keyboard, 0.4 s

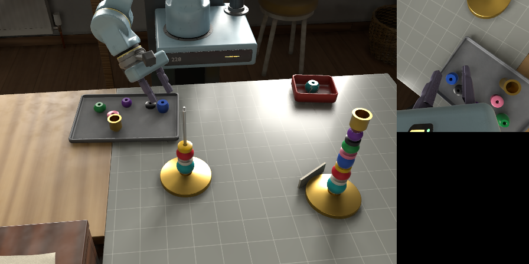R -103 578 764, 47 78 -40, -65 0 -76, 42. Camera 656, 0 67 74, 100 0 0

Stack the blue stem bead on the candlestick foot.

> a5 f8 w24 q2
